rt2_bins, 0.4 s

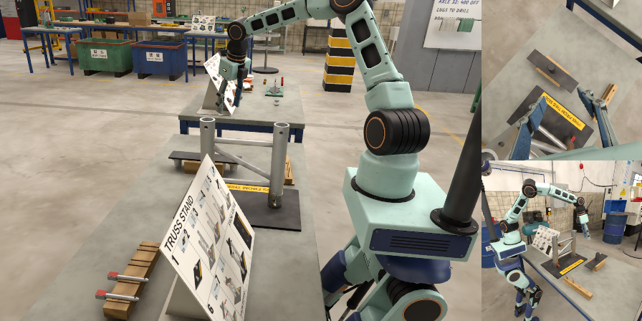R 474 -455 313, 15 -26 -96, -62 -78 11, 75. Base. Camera 322 783 671, 7 -90 -42, -99 -10 4

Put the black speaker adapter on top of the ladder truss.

0 150 92 97 131 112 183 116 128 128 128
